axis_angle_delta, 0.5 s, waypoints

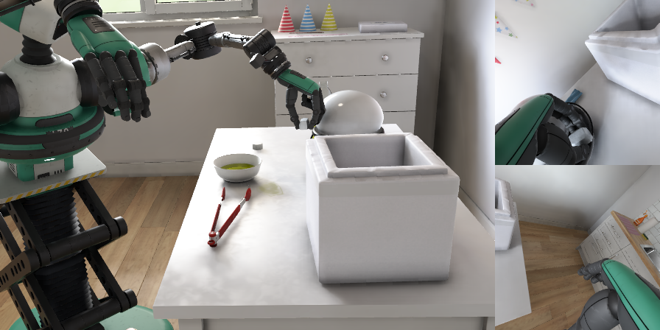R 599 -71 349, 0 0 -100, 100 0 0, 96, tips 15 -12 123, 21 106 124, 4 106 125, -13 107 122, -28 104 102. L 491 476 181, 7 1 -100, -85 -52 -7, 16, tips 14 -27 125, 24 -59 125, 6 -58 125, -10 -43 56, -22 -42 51. Camera 1305 -445 524, -70 62 -34, 67 74 -4

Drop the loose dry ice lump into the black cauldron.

right position: 0.0 0.0 0.0
left position: 1.1 11.7 1.2; rotation: -0.02 -0.18 0.98 6.9; gripper: 0.2; thumb: 0.0 -1.3 -0.3; index: -0.1 0.5 -0.2; middle: 0.0 0.7 -0.3; ring: 0.0 0.0 0.0; little: 0.0 0.0 0.0
